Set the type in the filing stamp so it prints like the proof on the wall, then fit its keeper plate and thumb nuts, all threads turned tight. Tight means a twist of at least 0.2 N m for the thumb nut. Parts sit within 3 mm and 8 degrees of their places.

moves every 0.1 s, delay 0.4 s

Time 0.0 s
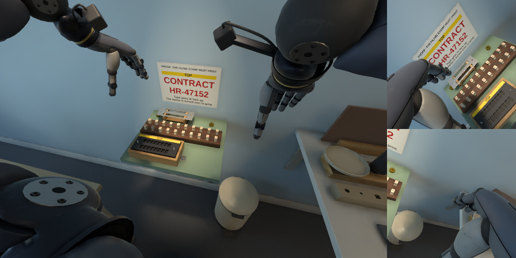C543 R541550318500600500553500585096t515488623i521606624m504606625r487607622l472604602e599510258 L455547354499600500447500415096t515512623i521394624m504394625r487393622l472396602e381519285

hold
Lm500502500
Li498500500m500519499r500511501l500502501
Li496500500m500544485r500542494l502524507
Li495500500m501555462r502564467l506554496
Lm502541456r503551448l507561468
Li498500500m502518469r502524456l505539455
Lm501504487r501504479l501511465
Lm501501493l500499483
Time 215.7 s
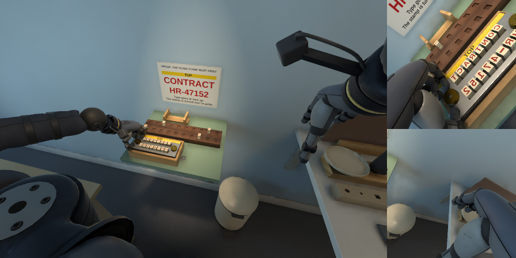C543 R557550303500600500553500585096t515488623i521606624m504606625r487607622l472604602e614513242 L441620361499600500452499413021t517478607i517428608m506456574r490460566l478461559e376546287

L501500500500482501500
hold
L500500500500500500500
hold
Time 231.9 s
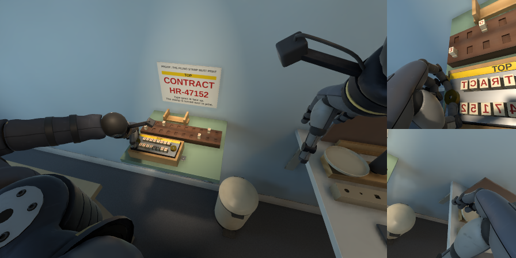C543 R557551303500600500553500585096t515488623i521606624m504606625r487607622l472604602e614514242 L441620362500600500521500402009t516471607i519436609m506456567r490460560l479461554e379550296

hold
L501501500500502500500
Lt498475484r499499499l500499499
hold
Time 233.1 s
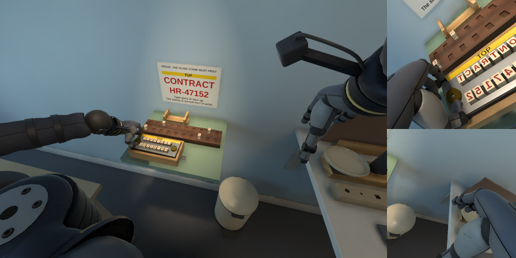C543 R557551303500600500553500585096t515488623i521606624m504606625r487607622l472604602e614513242 L440620362500600500470500405010t525470607i517436609m506455563r490458556l478458551e376549287

hold
hold
L500500500500500500500
hold
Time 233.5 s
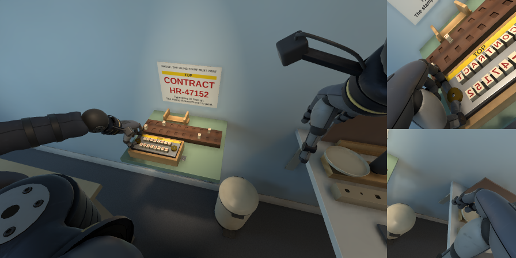C543 R557550303500600500553500585096t515488623i521606624m504606625r487607622l472604602e614513242 L440620362500600500462500408009t522470607i517436609m506455563r490457556l478458551e376548286

hold
hold
L500500500500500500500
hold
Lt496477485
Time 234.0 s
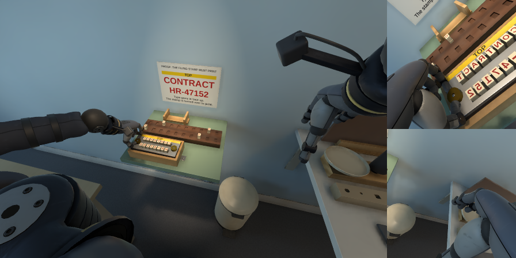C543 R557550303500600500553500585096t515488623i521606624m504606625r487607622l472604602e614513242 L440620362500600500462500407009t521470607i517436609m506455563r490457556l478458550e376548286

hold
Lt498483491i504520487
Lt501495498i501507497
Lt502501500i500499500
Lt502503500i499498500
Lt501504501i499496500
Lt500505500i500495499m500500501r500500501
Lt497506500i499493499m500501505r500501502l500501501
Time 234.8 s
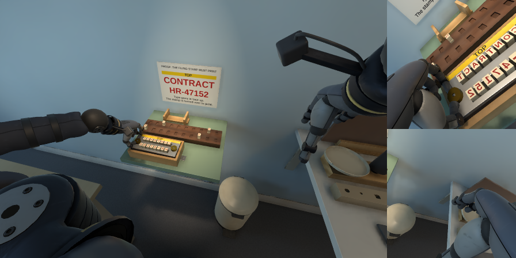C543 R557550303500600500553500585096t515488623i521606624m504606625r487607622l472604602e614513242 L440620362500600500462500407009t520470607i518436609m506455563r490457556l478458550e376548286

Lm500500506r500502506l501502505
Lt497503499i500497499m500500506r500501504l501503505
Li500500499m500500506r500501507l501501506
Lt499500500m500501505
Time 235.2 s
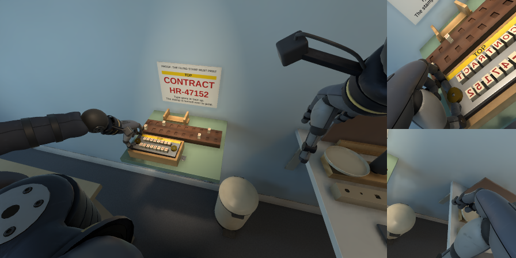C543 R557550303500600500553500585096t515488623i521606624m504606625r487607622l472604602e614513242 L440620362500600500462500408015t521474607i517432609m506455563r490457556l478458551e375548286

Lr500501504l500500503
Lm500500502r500500502
Ll500500501
hold
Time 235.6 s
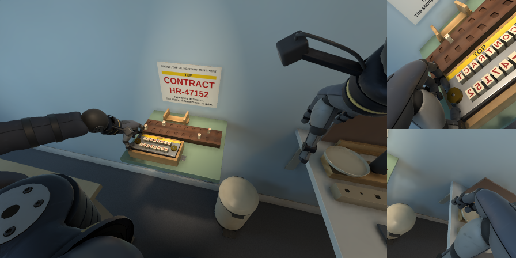C543 R557550303500600500553500585096t515488623i521606624m504606625r487607622l472604602e614513242 L440620362500600500462500408022t518479606i517427607m506456570r490459562l479461556e376548286

Lt499504500i499495500
Lt498512508i499489508
hold
Lt497507506i499492507
Lt497506503i499494504
Lt498506503i499494503
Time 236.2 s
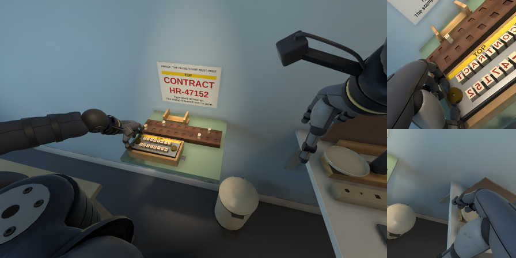C543 R557550303500600500553500585096t515488623i521606624m504606625r487607622l472604602e614513242 L440620362500600500462500408022t517479607i517427607m506456574r490460566l478461559e375548286

L499503500t498507502
L500493499499501501500i499493502
L501479499t500506501i500499500
L501464499500499500500t502500500i500502499
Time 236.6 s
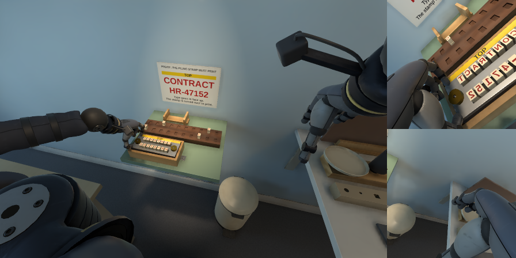C543 R557550303500600500553500585096t515488623i521606624m504606625r487607622l472604602e614513243 L440618363500600501462501408034t514487614i515419615m506456574r490460566l478461559e375548286

L501455497500497500500t502497499
L500453494500495500500t502497499e498503491
L498455492500495500500e497506492
L496461487499496500500
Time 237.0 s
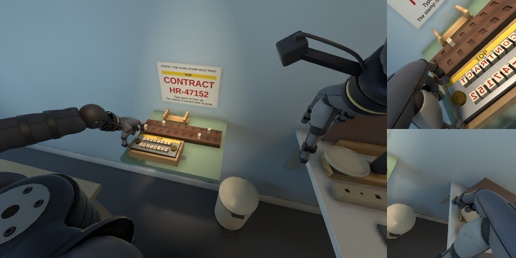C543 R557551303500600500553500585096t515488623i521606624m504606625r487607622l472604602e614513242 L440614362500600500461500408044t513493616i514413617m506456574r490460566l478461559e375548284

L495468481499496500500
L494480474500496500500
L492491470500497500500
L492498472500498500500
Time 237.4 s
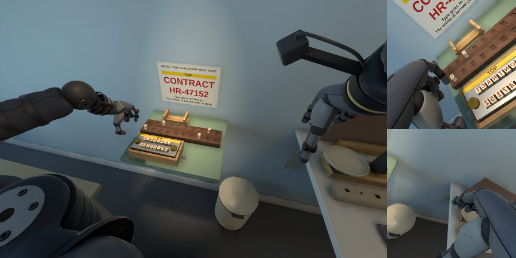C543 R557550303500600500553500585096t515488623i521606624m504606625r487607622l472604602e614513242 L440594360500600500467500406040t515491615i515415616m506456574r490460566l478461559e374549281

L494500477
L497500487499499500500
hold
hold
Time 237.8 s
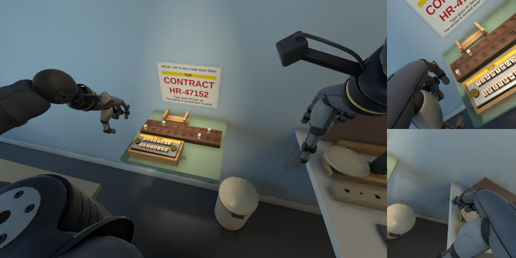C543 R557551303500600500553500585096t515488623i521606624m504606625r487607622l472604602e614513242 L437584349500600500473500404040t515490615i515415616m506456574r490460566l478461559e372549271

hold
hold
hold
hold
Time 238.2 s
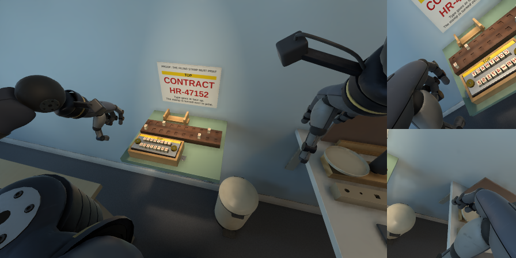C543 R557550303500600500553500585096t515488623i521606624m504606625r487607622l472604602e614513243 L435584343500600500474500403040t515490615i515415616m506456574r490460566l478461559e372549264

hold
hold
hold
hold
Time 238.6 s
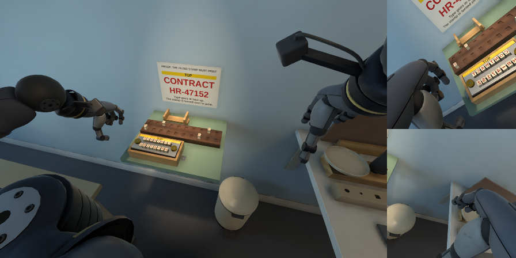C543 R557551303500600500553500585096t515488623i521606624m504606625r487607622l472604602e614513242 L435584343500600500474500403040t515490615i515415616m506456574r490460566l478461559e372549264

hold
hold
hold
hold
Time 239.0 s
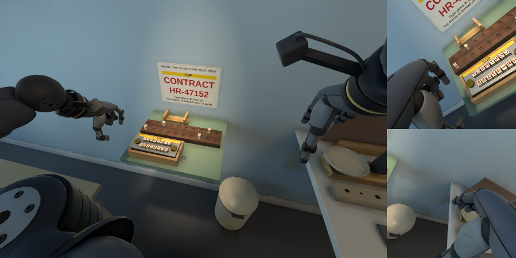C543 R557551303500600500553500585096t515488623i521606624m504606625r487607622l472604602e614513242 L435584343500600500474500403040t515490615i515415616m506456574r490460566l478461559e372549264

hold
hold
hold
hold
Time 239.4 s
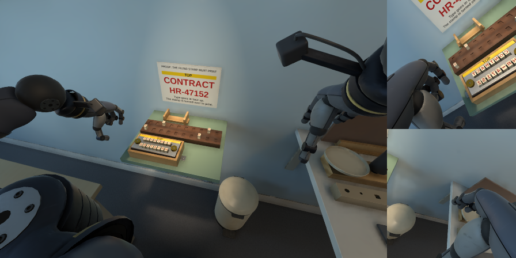C543 R557551303500600500553500585096t515488623i521606624m504606625r487607622l472604602e614513242 L435584343500600500474500403040t515490615i515415616m506456574r490460566l478461559e372549264

done
